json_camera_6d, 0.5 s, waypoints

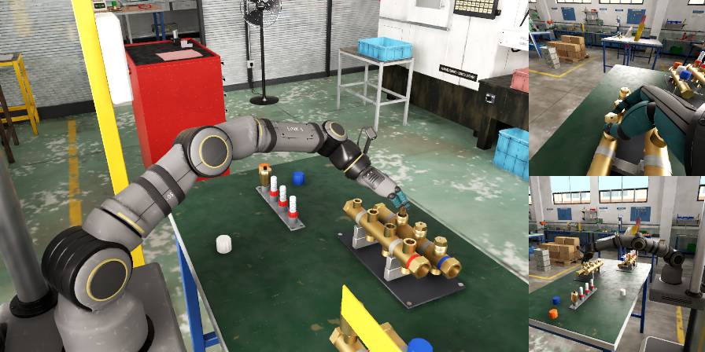R 304 60 956, 65 56 52, 31 43 -85, 8, tips 13 25 104, 14 54 105, 6 37 53. Base. Camera 620, -4 -89 -46
{"arm": {"position": [0.304, 0.060, 0.956], "rotation": [0.697, -0.709, -0.108, 0.308, 0.432, -0.848], "gripper": 0.008, "thumb": [0.013, 0.025, 0.104], "index": [0.014, 0.054, 0.105], "middle": [0.006, 0.037, 0.053]}, "base": [0.000, 0.000, 0.000]}

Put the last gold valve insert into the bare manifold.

{"arm": {"position": [0.304, 0.079, 0.966], "rotation": [0.697, -0.709, -0.109, 0.308, 0.433, -0.847], "gripper": 0.000, "thumb": [0.014, 0.035, 0.101], "index": [0.015, 0.044, 0.102], "middle": [0.006, 0.037, 0.053]}, "base": [0.000, 0.000, 0.000]}
